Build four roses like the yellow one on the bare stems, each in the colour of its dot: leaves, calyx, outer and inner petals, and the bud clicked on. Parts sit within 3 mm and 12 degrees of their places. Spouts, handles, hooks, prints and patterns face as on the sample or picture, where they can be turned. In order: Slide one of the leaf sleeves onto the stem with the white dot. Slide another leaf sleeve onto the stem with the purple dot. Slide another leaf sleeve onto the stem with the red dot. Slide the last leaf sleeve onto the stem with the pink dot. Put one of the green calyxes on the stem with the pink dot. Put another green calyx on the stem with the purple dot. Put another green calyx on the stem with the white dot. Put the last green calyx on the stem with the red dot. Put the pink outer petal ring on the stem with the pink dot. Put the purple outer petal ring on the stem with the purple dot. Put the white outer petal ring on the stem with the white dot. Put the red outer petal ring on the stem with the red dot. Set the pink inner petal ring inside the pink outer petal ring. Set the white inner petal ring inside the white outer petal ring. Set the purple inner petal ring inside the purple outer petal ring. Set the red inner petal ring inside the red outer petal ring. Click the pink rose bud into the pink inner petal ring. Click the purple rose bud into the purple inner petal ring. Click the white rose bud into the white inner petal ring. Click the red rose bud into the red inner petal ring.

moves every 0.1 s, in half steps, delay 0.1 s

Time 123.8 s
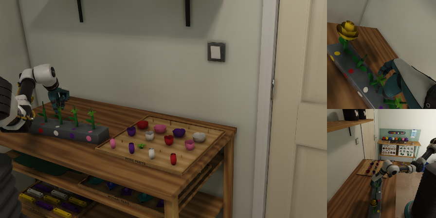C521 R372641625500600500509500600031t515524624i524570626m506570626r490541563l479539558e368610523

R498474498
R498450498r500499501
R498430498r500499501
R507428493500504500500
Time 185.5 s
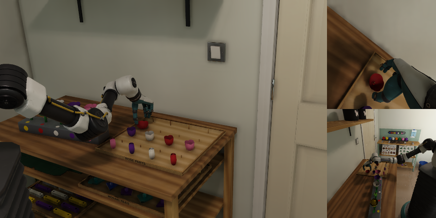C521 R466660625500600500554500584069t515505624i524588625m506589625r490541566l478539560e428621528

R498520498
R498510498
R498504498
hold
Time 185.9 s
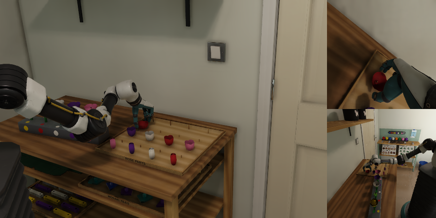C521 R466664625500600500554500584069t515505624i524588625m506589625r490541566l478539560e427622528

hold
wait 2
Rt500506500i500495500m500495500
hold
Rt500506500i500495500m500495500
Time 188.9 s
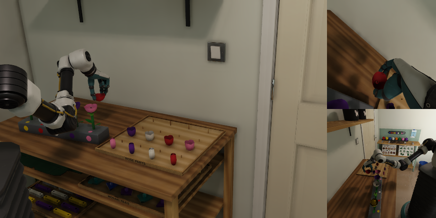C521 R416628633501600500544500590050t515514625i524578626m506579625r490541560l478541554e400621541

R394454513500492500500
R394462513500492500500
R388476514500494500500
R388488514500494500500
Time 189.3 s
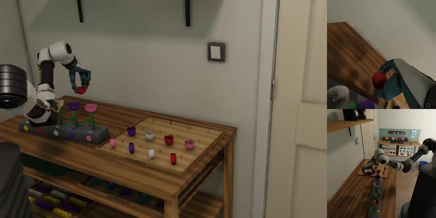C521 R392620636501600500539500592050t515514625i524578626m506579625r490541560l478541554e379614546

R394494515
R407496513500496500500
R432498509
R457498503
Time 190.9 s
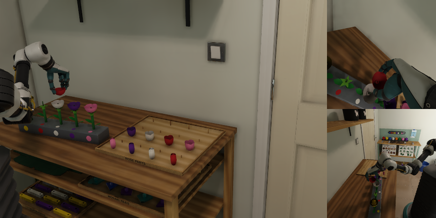C521 R373620631500600500543500590050t515514625i524578626m506579625r490541560l478541554e362609539

hold
hold
R513504506
hold
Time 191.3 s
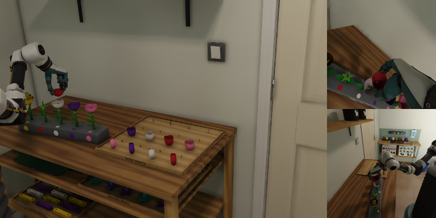C521 R374620628500600500546500589050t515514625i524578626m506579625r490541560l478541554e360609536

hold
Rt501506499i499497499m500498500r500500499
hold
hold
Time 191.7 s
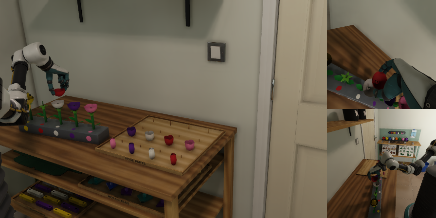C521 R374620628500600500545500589050t515514624i524578625m506579625r490541560l478541554e360609536

hold
hold
hold
R484494499
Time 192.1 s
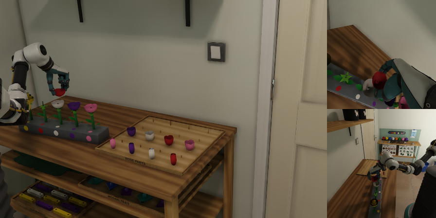C521 R375620628500600500545500589050t515514624i523579625m506579625r490541560l478541554e360609536

R469494505
R447494512500496500500
R432494517
R422494520500494500500
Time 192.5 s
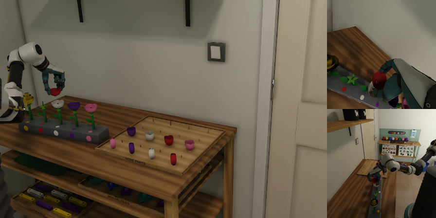C521 R367620630500600500544500590050t515514624i523579625m506579625r490541560l478541554e357607536

R424498518
R439508514502496500500
R460518508
R477522502
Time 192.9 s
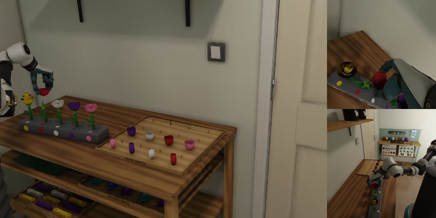C521 R353622634500600500542500591050t515514624i523579625m506579625r490541560l478541554e350601537

R490516500
R496508499t499505500i500497500
hold
hold
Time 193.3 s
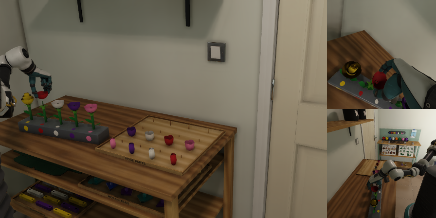C521 R352625635500600500542500591050t515514624i523579625m506579625r490541560l478541554e349602536

hold
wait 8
R497498495
R495502495
R493504495
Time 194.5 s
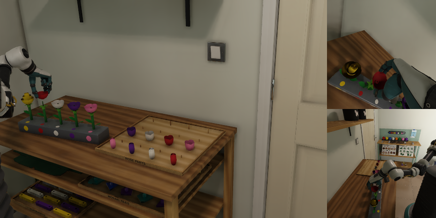C521 R352625635500600500542500591050t514514624i524579625m506579625r490541560l478541554e349602536

R495506495
R496506497t501506500
R498508498
R498508498
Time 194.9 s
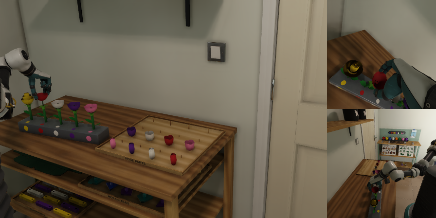C521 R351627634500600500542500591050t514514624i524579625m506579625r490541560l478541554e349603536

R499508496
R498508498
R498508498
R498508498
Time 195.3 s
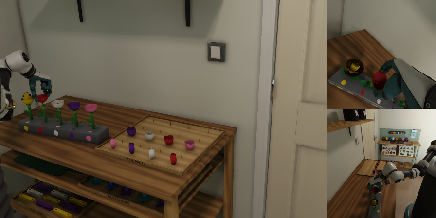C521 R351629634500600500542500591050t515514625i524579625m506579625r490541560l478541554e349604535

R498506498
R498506498
R498508498
R498508498
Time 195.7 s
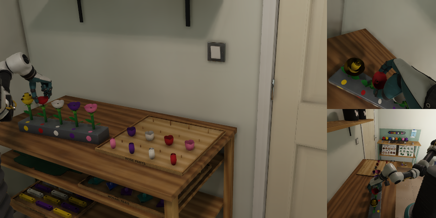C521 R351631634500600500542500591050t515514625i524579625m506579625r490541560l478541554e349605535

R498508498
R498504498
hold
hold
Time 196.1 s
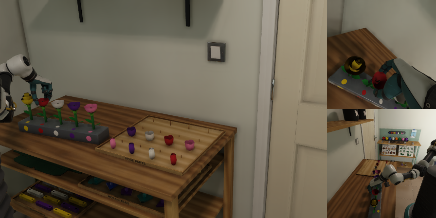C521 R351633634500600500542500591050t515514625i524579625m506579625r490541560l478541554e349605535

R498498498t501504500i500498500
Rt500501500i500499500m500499500
R498500498t500499500i500501500m500501500
Rt500497500i500503500m500504500
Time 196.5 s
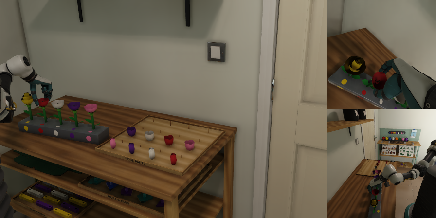C521 R351633634500600500542500591050t515514625i524579625m506579625r490541560l478541554e349605535

Rt500495500i500506500m500506500
Rt500492500i500509500m500508500r500500502l500500502
Rr500500503
Rr500500504
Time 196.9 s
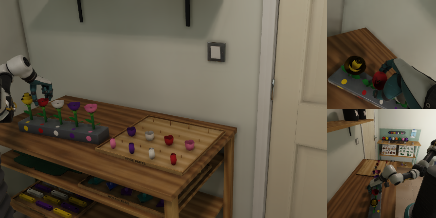C521 R351634634500600500542500591061t515509625i524585625m506585625r490541560l478541555e349606535

R497494495i500501500r500500502l500500502
R499480496r500500502
R501464496r500500502
R509450495l500499501
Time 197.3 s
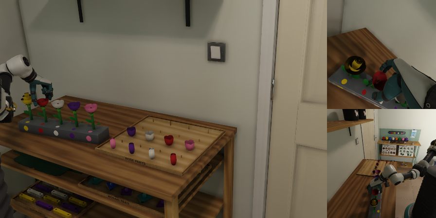C521 R351632634500600500541500591068t515505625i524588625m506588625r490541564l478541558e349605535

R520448491r500499501
R545462483r500499501
R571480475l501499501
R595494467
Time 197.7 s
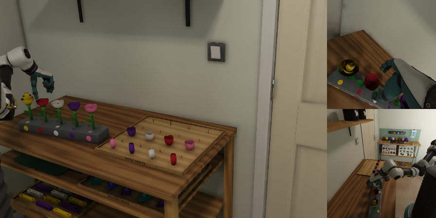C521 R356624633500600501542499591069t515505625i524588625m506588625r490540565l478540558e351605536

R607496465500502500500
R609498463
R610498461498504498500
R608498461
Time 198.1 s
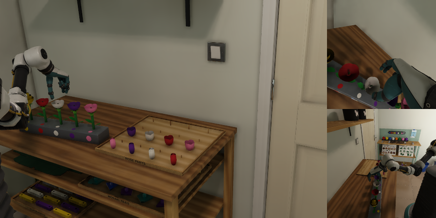C521 R380624626500600501542500591069t515505625i524588625m506588625r490540566l479539559e366615533

R610498459500504500500
R610498459
R610498459500502500500
R608498459500502500500
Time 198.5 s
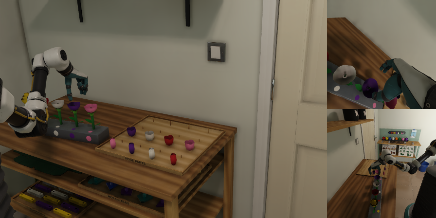C521 R399624619500600500544500590069t515505625i524588625m506588625r490540566l479539559e379619531

R608498457500504500500
R606498457500504500500
R606500457500504498500
R607506455500504498500
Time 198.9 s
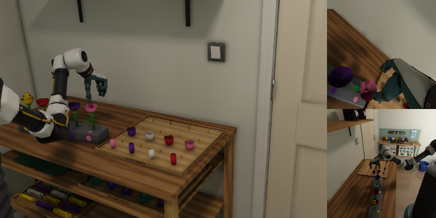C521 R422625611500600500546500589069t515505625i524588625m506588625r490540566l479539559e399622525

R605512454500504500500
R605520452
R603524454500504500500
R601526454
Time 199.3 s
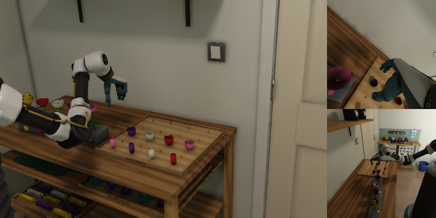C521 R446629601500600500548500588069t515505625i524588625m506588625r490540566l479539559e424620509

R601526452500504500500
R602526450500504500500
R602526450
R600526450500502498500
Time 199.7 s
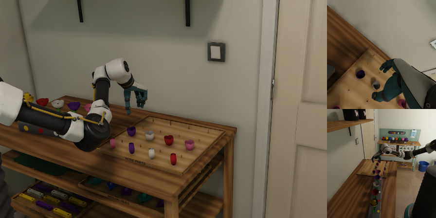C521 R465634593500600500550500586069t515505625i524588625m506588625r490540566l479539559e437614498

R598524449500504498500
R600526448
R600526450
R600526448500502500500
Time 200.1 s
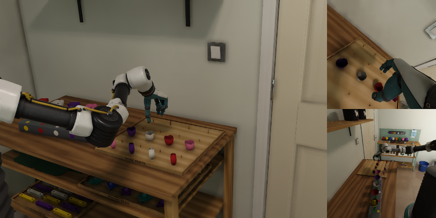C521 R486640583500600500552500585069t515505625i524588625m506588625r490540566l479539559e449603486

R598526447500504500500
R592524448
R585526453
R567530462500502498500
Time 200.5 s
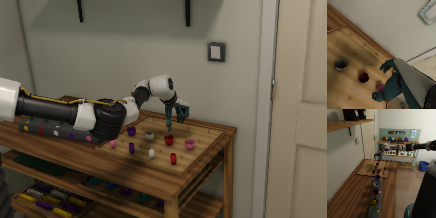C521 R506646573500600500554500584069t515505625i524588625m506588625r490540566l479539559e452597482

R543536475
R521532485
R505522493
R496508497
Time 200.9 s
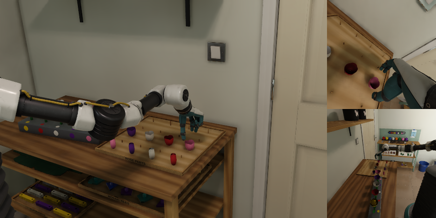C521 R517653568500600500554500584069t515505625i524588625m506588625r490540566l479539559e450600487

hold
hold
hold
hold
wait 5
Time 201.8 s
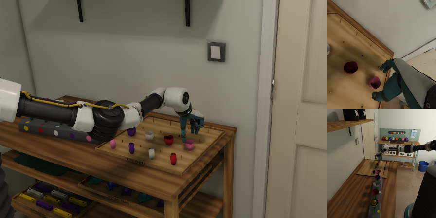C521 R517655568501600500554500584069t515505625i524588625m506588625r490540566l479539559e449601488

hold
R495494495
R493494495
hold
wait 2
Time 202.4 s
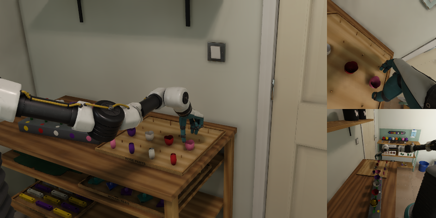C521 R517655568501600500554500584069t515505625i524588625m506588625r490540566l479539559e450601487

R496508497t500509500i500495500m500495500
R496520497
R496528497i500495500m500495500
R496524497i500495500m500495500
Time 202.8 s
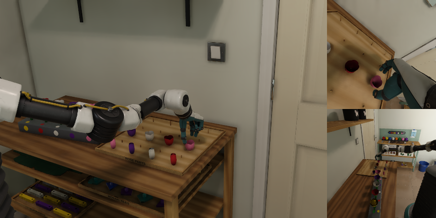C521 R517658568500600500554500584057t515512625i524584625m506584625r490540566l479539559e449602488

R495518495t500500499i500498500m500498500
R494508497t500503499i500497500m500497499r500501498l500500498
R497502495t500501500i500499500m500499500r499500500l500500501
R496498497t500504500i500497500m500497500r500500498l500500499
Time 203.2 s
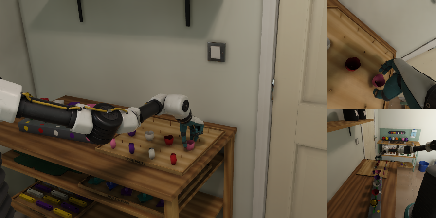C521 R517662568501600500554500584051t515515624i524581625m506580625r490540565l479539558e447604490

Rt500499500i500499500m500499500r500500501l500500501
Rt500499500r500500501
hold
Rt500505500i500495500m500495500
Rt500505500
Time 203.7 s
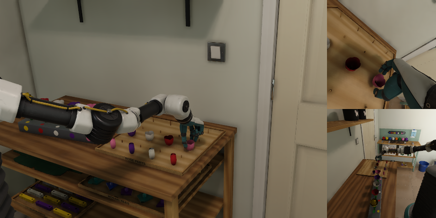C521 R517662568501600500554500584049t515515624i524579625m506579625r490540566l479539559e447604491

Ri500495500
Rt500504500i500495500m500495500
Ri500495500
Rt500504500i500495500m500495500
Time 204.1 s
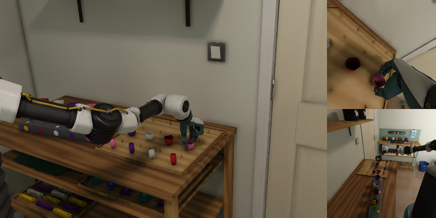C521 R517662568501600500554500584037t515520624i524572625m506572625r490540566l479539559e447604491

Rt500499500i500495500m500495500
Rt500501500i500499500m500499500
Rt500506499i500499499m500499499r500500498l500500499
Rr500500497l501500497
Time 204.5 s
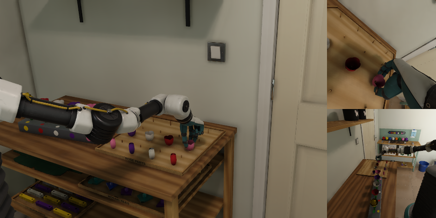C521 R517662568501600500554500584035t515519625i524569626m506570625r490540566l479539559e447604491

R494488497t500507499i500497499m500498499
R494474497r500500497
R492454499r500500497l500501498
R488436500i499497500m500497500r500501498
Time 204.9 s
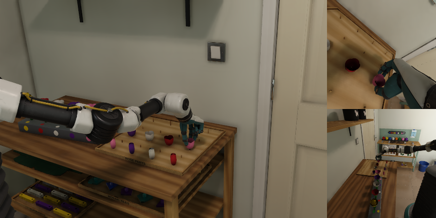C521 R517659568501600500554500584033t515522624i524570625m506570625r490540562l479539556e447603490

R472430510
R450440522500498500500
R425454534t501505499m500497499r500501499l500500499
R410460544502498502500
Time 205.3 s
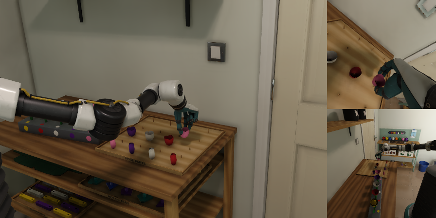C521 R511648571501600500554500584033t515522624i524570625m506570626r490541561l479540555e452598484

R401462549502496502500
R399464548500496500500
R399464548500496500500
R397462548500496500500
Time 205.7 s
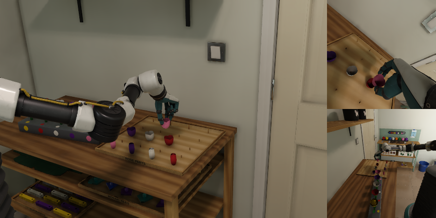C521 R491641581501600500552500585033t515521624i524570625m506570625r490542560l478540554e451599483

R397462546500494500500
R396464544500494500500
R394464541500494500500
R392464539500494502500
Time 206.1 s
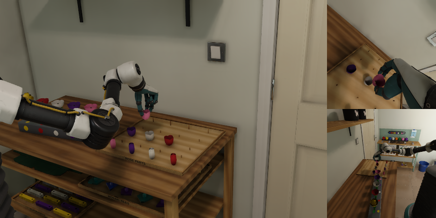C521 R471634590501600500549499587033t515521624i524570625m506570625r490542560l478540554e444609491

R395464535
R395464533500496500500
R391462533500494500500
R392462531
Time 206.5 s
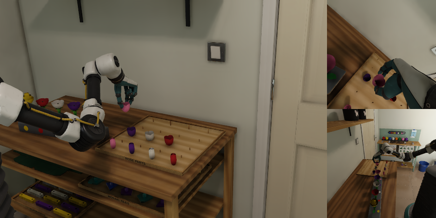C521 R447627598500600500545500589033t515521624i524570625m506570625r490542560l478540554e426619508

R392462527500496500500
R391464525500496500500
R399468522
R410470520500496500500
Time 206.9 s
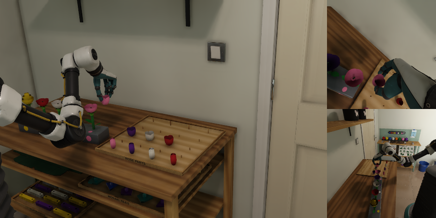C521 R428621603500600500543500590033t515521624i524570625m506570625r490542560l478540554e411622518

R426482516
R443498511
R463512506
R482518501
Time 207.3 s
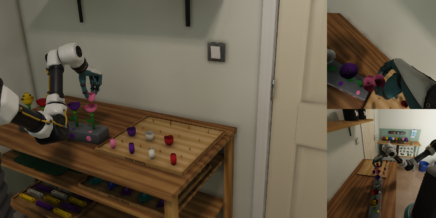C521 R414619607500600500542500591033t515521624i524570625m506570625r490542560l478540554e395623525

R492514499
hold
hold
hold
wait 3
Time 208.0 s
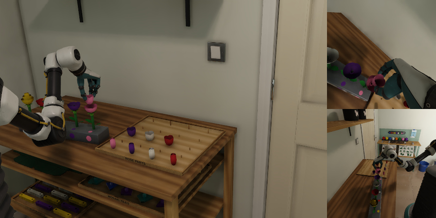C521 R413621607500600500542500591033t515521624i524570625m506570625r490542560l478540554e393624524

hold
hold
hold
hold
hold
R500498498
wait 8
Rt499505499
hold
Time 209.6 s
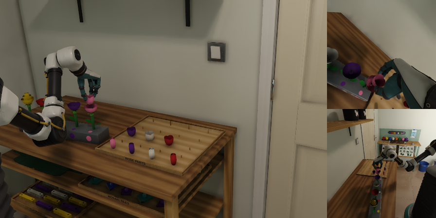C521 R413622607500600500542500591033t515521624i524570625m506570625r490542560l478540554e393624524

hold
R498498498
R500500498
R500504498
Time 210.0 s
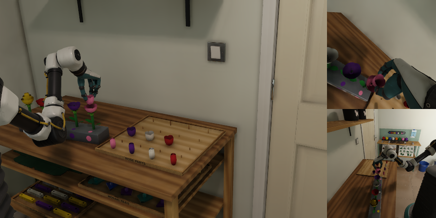C521 R413622607500600500542500591033t514521624i524569625m506570625r490542560l478540554e393624524

R500506498
R498508498
R498508498
R496508497t501505500
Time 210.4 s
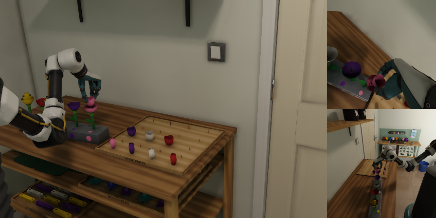C521 R414624607500600500542500591033t514521624i524569625m506570625r490542560l478540554e394625523

R496508497
R498508498
R498508498
R498508498
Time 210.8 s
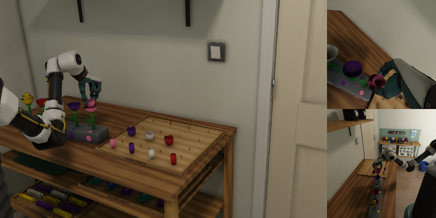C521 R413626607500600500542500591034t515521625i524569625m506570625r490542560l478540554e394626522

R498508498
R498508498
R498508498
R498506498
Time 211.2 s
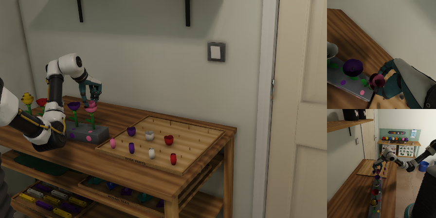C521 R414629607500600500542500591034t515521625i524569625m506570625r490542560l478540554e394627521

hold
hold
hold
Rt501503500i500499500m500499500
R496498497t500499500i500499500m500499500
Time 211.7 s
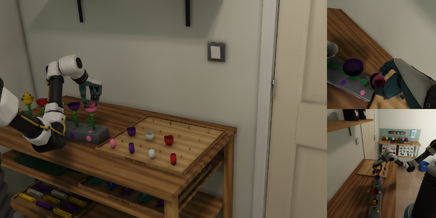C521 R414630607500600500542500591034t515521625i524569625m506570625r490542560l478540554e394628521

Rt500498500i500502500m500502500
Rt500496500i500504500m500504500
R498498498t500492500i500511500m500510500r500500502l500500501
Rt500493500m500510500r500499503l500499502
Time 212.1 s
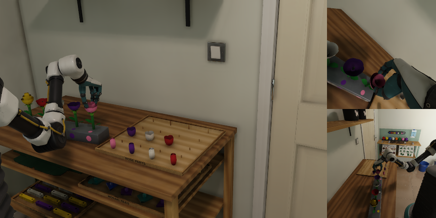C521 R413630607500600500542500591039t515518625i524572626m506572625r490542560l478540554e394628521

Rt500496500i500506500m500508500r500498503l500499504
Rt500501500i500501500m500502500r500499503l501499504
R498488498m500499500l501500502
R498474498r500500502l501500502
